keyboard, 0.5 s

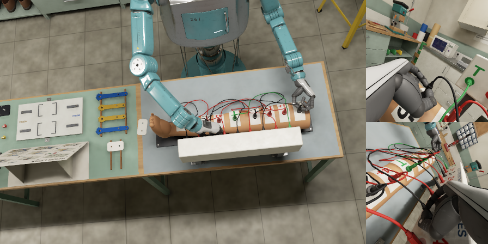R -83 1614 451, 3 95 -31, 100 1 10, 0, tips 19 37 105, 19 57 108, 6 45 63. L 299 1646 574, -39 38 -84, -90 4 44, 1, tips 19 -35 107, 19 -57 108, 7 -45 63. Base. Camera 1808, -12 94 31, 99 13 0

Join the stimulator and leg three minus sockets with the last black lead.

R> d1 s4 L> d1 f4 x1 index 0 1 -2
